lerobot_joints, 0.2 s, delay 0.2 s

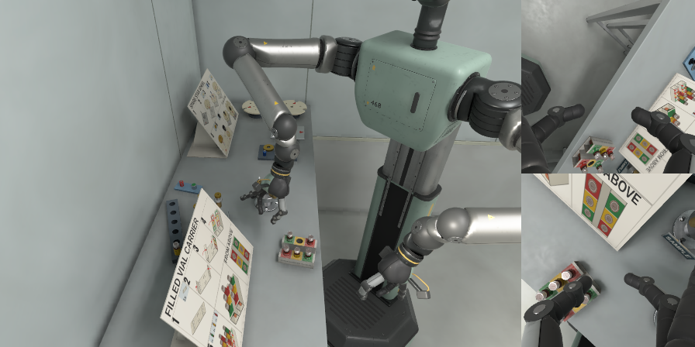R joints 100 34 -124 124 -58 -28 -99, 475 -154 997, 34 2 -94, 6 -100 0, 40, tips 0 -30 144, 23 102 130, 0 28 146, -23 100 132. L joints 73 70 -102 130 -44 -35 -59, 452 237 984, 43 -18 -88, 87 -18 46, 54, tips 0 37 133, 23 -102 129, 0 -35 134, -23 -103 129. Torso joints 880. Base. Camera 1001 470 1808, -49 -61 -62, -77 63 -1
{"right_j1.pos": 100.3, "right_j2.pos": 34.0, "right_j3.pos": -124.3, "right_j4.pos": 124.2, "right_j5.pos": -58.5, "right_j6.pos": -28.2, "right_j7.pos": -98.7, "right_grip.pos": 32, "right_thumb_x.pos": 0.0, "right_thumb_y.pos": -29.6, "right_thumb_z.pos": 144.4, "right_index_x.pos": 23.0, "right_index_y.pos": 101.6, "right_index_z.pos": 130.1, "right_middle_x.pos": 0.0, "right_middle_y.pos": 28.2, "right_middle_z.pos": 146.5, "right_ring_x.pos": -23.0, "right_ring_y.pos": 99.7, "right_ring_z.pos": 131.8, "left_j1.pos": 73.1, "left_j2.pos": 69.8, "left_j3.pos": -101.6, "left_j4.pos": 130.4, "left_j5.pos": -44.0, "left_j6.pos": -35.4, "left_j7.pos": -59.3, "left_grip.pos": 43, "left_thumb_x.pos": 0.0, "left_thumb_y.pos": 36.7, "left_thumb_z.pos": 132.6, "left_index_x.pos": 23.0, "left_index_y.pos": -102.2, "left_index_z.pos": 129.3, "left_middle_x.pos": 0.0, "left_middle_y.pos": -35.1, "left_middle_z.pos": 134.1, "left_ring_x.pos": -23.0, "left_ring_y.pos": -102.7, "left_ring_z.pos": 128.9, "t1.pos": 880.4, "forward.pos": 0.0, "left.pos": 0.0, "turn_left.pos": 0.0}

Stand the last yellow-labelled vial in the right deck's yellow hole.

{"right_j1.pos": 103.6, "right_j2.pos": 55.2, "right_j3.pos": -123.9, "right_j4.pos": 120.7, "right_j5.pos": -54.4, "right_j6.pos": -20.8, "right_j7.pos": -128.1, "right_grip.pos": 32, "right_thumb_x.pos": 0.0, "right_thumb_y.pos": -29.9, "right_thumb_z.pos": 144.3, "right_index_x.pos": 23.0, "right_index_y.pos": 102.6, "right_index_z.pos": 129.1, "right_middle_x.pos": 0.0, "right_middle_y.pos": 28.8, "right_middle_z.pos": 146.5, "right_ring_x.pos": -23.0, "right_ring_y.pos": 103.7, "right_ring_z.pos": 128.8, "left_j1.pos": 73.2, "left_j2.pos": 69.8, "left_j3.pos": -101.5, "left_j4.pos": 130.4, "left_j5.pos": -44.1, "left_j6.pos": -35.3, "left_j7.pos": -59.2, "left_grip.pos": 43, "left_thumb_x.pos": 0.0, "left_thumb_y.pos": 37.3, "left_thumb_z.pos": 132.5, "left_index_x.pos": 23.0, "left_index_y.pos": -102.5, "left_index_z.pos": 129.0, "left_middle_x.pos": 0.0, "left_middle_y.pos": -35.2, "left_middle_z.pos": 134.0, "left_ring_x.pos": -23.0, "left_ring_y.pos": -102.5, "left_ring_z.pos": 129.0, "t1.pos": 879.6, "forward.pos": -0.1, "left.pos": 0.1, "turn_left.pos": 0.0}
